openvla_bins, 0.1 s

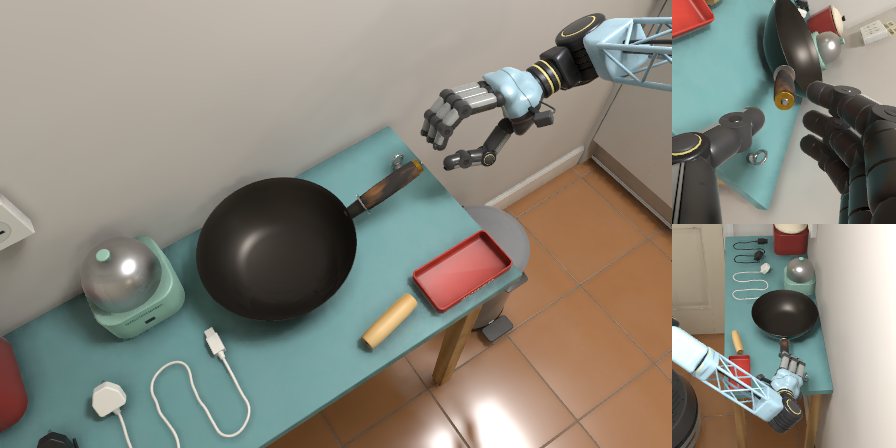R 191 -134 935, -81 57 14, -55 -65 -53, 37, tips 0 -31 176, 30 29 178, 0 29 178, -30 29 178. Base. Camera 894, -7 -50 -86

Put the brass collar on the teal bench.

122 132 129 128 128 128 62 128 128 128 128 128 128 128 128 128 128 128 128 128 128 128
